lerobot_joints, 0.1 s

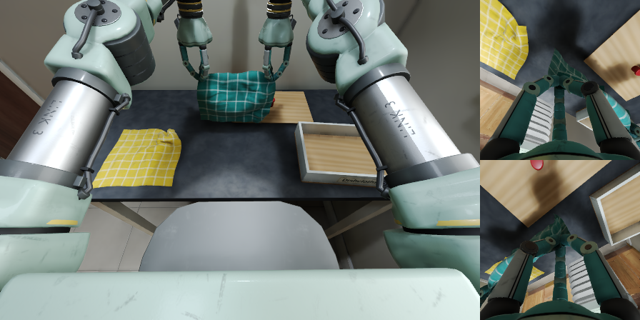R joints 108 -5 -129 17 -92 126 -49, 647 -109 983, -8 -3 -100, -92 -37 8, 2, tips 0 -8 148, 7 4 148, -8 6 148. L joints 105 0 -98 22 -126 132 -49, 648 122 985, -7 3 -100, 92 -37 -8, 0, tips 0 5 147, 5 -4 148, -10 -7 148. Torso joints 254. Base. Camera 101 -1 1279, 58 -1 -81, -1 -100 0
{"right_j1.pos": 107.7, "right_j2.pos": -4.7, "right_j3.pos": -129.1, "right_j4.pos": 16.6, "right_j5.pos": -91.8, "right_j6.pos": 126.0, "right_j7.pos": -49.1, "right_grip.pos": 1, "right_thumb_x.pos": 0.0, "right_thumb_y.pos": -8.2, "right_thumb_z.pos": 148.0, "right_index_x.pos": 7.1, "right_index_y.pos": 4.2, "right_index_z.pos": 148.5, "right_middle_x.pos": -8.2, "right_middle_y.pos": 5.7, "right_middle_z.pos": 148.3, "left_j1.pos": 104.6, "left_j2.pos": 0.1, "left_j3.pos": -98.2, "left_j4.pos": 21.5, "left_j5.pos": -125.8, "left_j6.pos": 132.3, "left_j7.pos": -49.0, "left_grip.pos": 0, "left_thumb_x.pos": 0.0, "left_thumb_y.pos": 5.3, "left_thumb_z.pos": 146.8, "left_index_x.pos": 5.1, "left_index_y.pos": -3.8, "left_index_z.pos": 147.5, "left_middle_x.pos": -10.1, "left_middle_y.pos": -7.2, "left_middle_z.pos": 147.6, "t1.pos": 253.9, "forward.pos": 0.0, "left.pos": 0.0, "turn_left.pos": 0.0}

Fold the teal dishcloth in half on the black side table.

{"right_j1.pos": 111.1, "right_j2.pos": 2.3, "right_j3.pos": -123.8, "right_j4.pos": 35.5, "right_j5.pos": -89.7, "right_j6.pos": 115.3, "right_j7.pos": -33.7, "right_grip.pos": 8, "right_thumb_x.pos": 0.0, "right_thumb_y.pos": 8.9, "right_thumb_z.pos": 138.9, "right_index_x.pos": -14.5, "right_index_y.pos": -8.1, "right_index_z.pos": 133.7, "right_middle_x.pos": 13.1, "right_middle_y.pos": -7.5, "right_middle_z.pos": 134.3, "left_j1.pos": 103.6, "left_j2.pos": 6.9, "left_j3.pos": -93.8, "left_j4.pos": 37.3, "left_j5.pos": -126.5, "left_j6.pos": 130.0, "left_j7.pos": -38.2, "left_grip.pos": 5, "left_thumb_x.pos": 0.0, "left_thumb_y.pos": -9.4, "left_thumb_z.pos": 138.3, "left_index_x.pos": -12.5, "left_index_y.pos": 7.0, "left_index_z.pos": 134.5, "left_middle_x.pos": 8.9, "left_middle_y.pos": 5.3, "left_middle_z.pos": 135.0, "t1.pos": 253.4, "forward.pos": 0.0, "left.pos": 0.1, "turn_left.pos": 0.0}
